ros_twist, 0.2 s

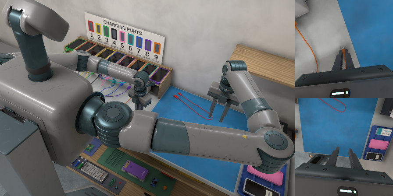R 499 -489 1097, 0 0 -100, -1 -100 0, 40. L 520 -87 864, -1 0 -100, -23 -97 0, 11. Base. Camera -280 -501 1839, 66 31 -68, 47 -88 6

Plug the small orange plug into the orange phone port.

right_twist: {linear: {x: 0.002, y: 0.000, z: -0.001}, angular: {x: 0.00, y: 0.00, z: 0.00}}
right_gripper: {position: 0.040}
left_twist: {linear: {x: -0.001, y: 0.020, z: 0.197}, angular: {x: 0.02, y: 0.01, z: 0.04}}
left_gripper: {position: 0.006}
cmd_vel: {linear: {x: 0.000, y: 0.000}, angular: {z: 0.00}}
